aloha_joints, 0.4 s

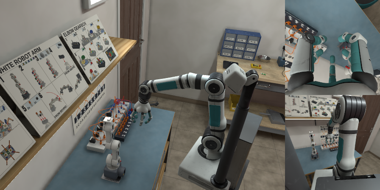R joints -9 3 111 1 60 -82, 519 80 299, 9 3 -100, -1 100 3, 60, tips 0 -38 147, 36 -12 146, 22 31 147, -23 31 146, -36 -12 146. Torso joints 622. Base. Camera -153 1164 1289, 44 -72 -53, -84 -55 5
[-0.161, 0.047, 1.944, 0.022, 1.053, -1.427, 0.38, 0.000, -0.038, 0.147, 0.036, -0.012, 0.146, 0.022, 0.031, 0.147, -0.023, 0.031, 0.146, -0.036, -0.012, 0.146, 0.622, 0.000, 0.000, 0.000]

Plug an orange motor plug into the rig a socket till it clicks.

done
